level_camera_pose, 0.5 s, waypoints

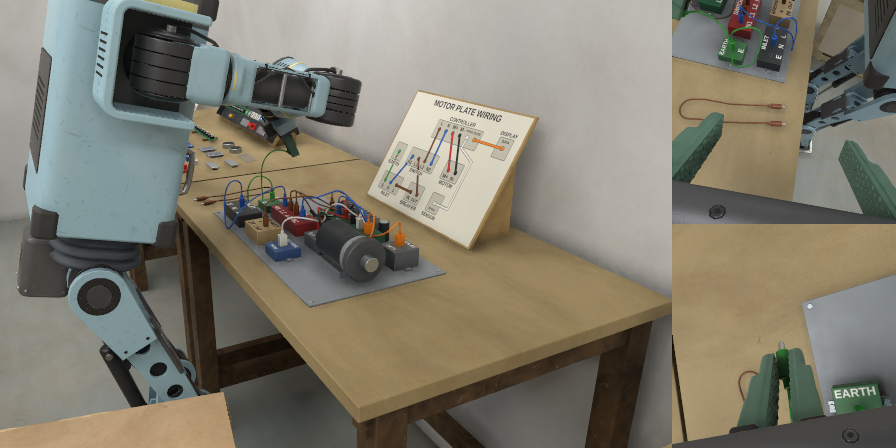R -111 379 1541, 27 86 43, 45 28 -85, 11. L -398 268 1643, 32 71 -62, -88 -1 -47, 99. Base. Camera 518, 0 35 94, 100 0 0
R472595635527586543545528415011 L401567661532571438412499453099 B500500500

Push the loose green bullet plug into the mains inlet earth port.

R446591620466593516531527409000
